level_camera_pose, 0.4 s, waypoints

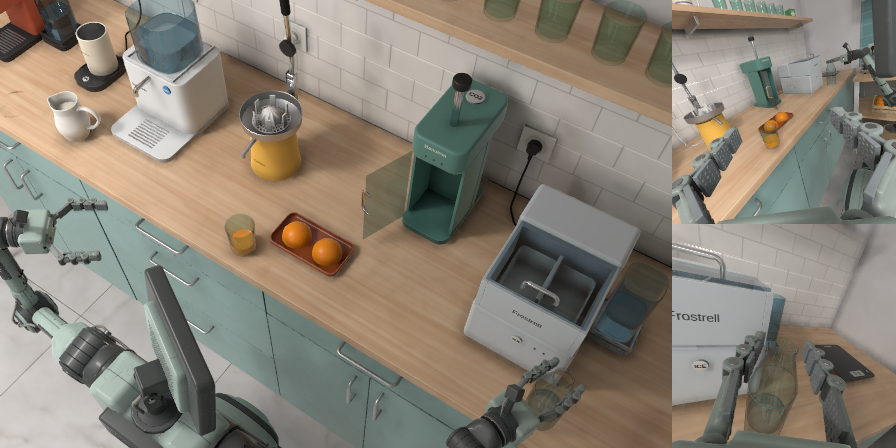R 431 1219 515, 81 10 57, 58 0 -82, 54. L -488 1172 828, 99 7 8, 8 2 -100, 116. Camera 1416, 0 81 58, 100 0 0
R608805379581510557558500418054 L378793457599507508508502400116

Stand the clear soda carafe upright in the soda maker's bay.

R608805379581510557558500418000
